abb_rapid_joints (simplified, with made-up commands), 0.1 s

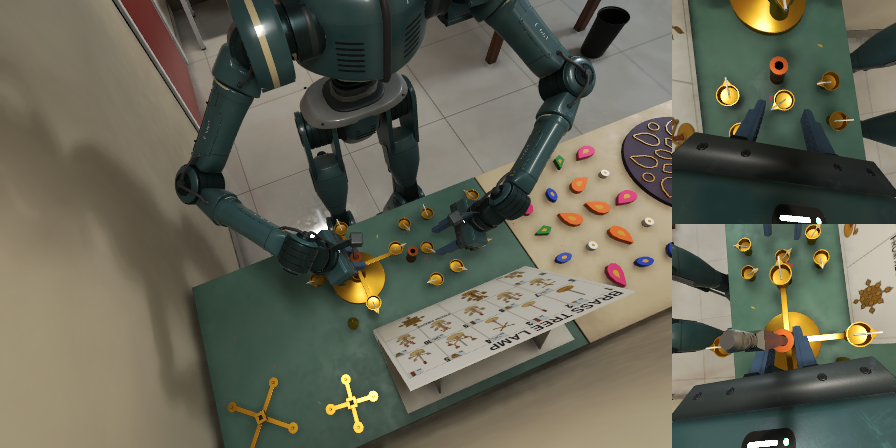R joints 24 46 -33 104 -100 83 -62, 404 -179 129, -5 54 -84, 99 10 0, 25. L joints 52 32 -79 88 -92 62 -64, 413 39 63, -17 -51 -84, -95 32 0, 50. Torso joints 451. Base. Camera 691 -263 913, -45 8 -89, 36 93 -9
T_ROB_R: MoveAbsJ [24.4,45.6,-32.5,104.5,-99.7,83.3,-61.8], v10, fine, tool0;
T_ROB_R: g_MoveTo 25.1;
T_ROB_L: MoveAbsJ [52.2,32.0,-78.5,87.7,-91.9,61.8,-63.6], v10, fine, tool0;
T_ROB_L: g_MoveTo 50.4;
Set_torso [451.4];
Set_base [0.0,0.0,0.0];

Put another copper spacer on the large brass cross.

T_ROB_R: MoveAbsJ [24.3,45.6,-32.6,104.4,-99.7,83.2,-61.9], v10, fine, tool0;
T_ROB_R: g_MoveTo 37.1;
